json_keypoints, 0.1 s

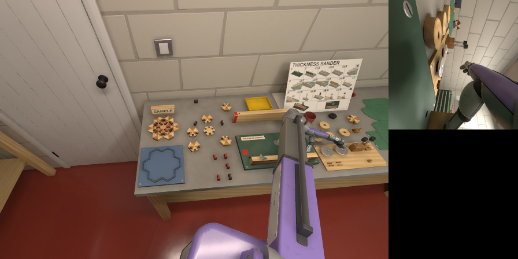R 658 -254 57, -76 -42 -50, 33 -91 26, 93, tips 10 -37 104, 21 130 99, 4 132 103, -13 132 99, -32 124 76. Base. Camera 29 198 831, 57 20 -80, 33 -94 0
{"arm": {"points": [749.2, -203.4, 117.3, 639.3, -202.4, 43.0, 676.9, -305.0, 71.9], "thumb": [9.8, -37.1, 104.2], "index": [21.2, 130.3, 99.1], "middle": [3.9, 132.2, 103.0], "ring": [-12.5, 132.2, 99.1], "little": [-31.9, 124.1, 76.3]}, "base": [0.0, 0.0, 0.000]}

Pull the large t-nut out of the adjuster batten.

{"arm": {"points": [741.0, -201.7, 111.7, 630.7, -205.7, 38.2, 672.7, -306.5, 67.4], "thumb": [1.8, -30.1, 108.2], "index": [21.3, 130.4, 99.1], "middle": [4.2, 132.3, 103.1], "ring": [-12.4, 132.2, 99.1], "little": [-31.6, 123.4, 77.1]}}
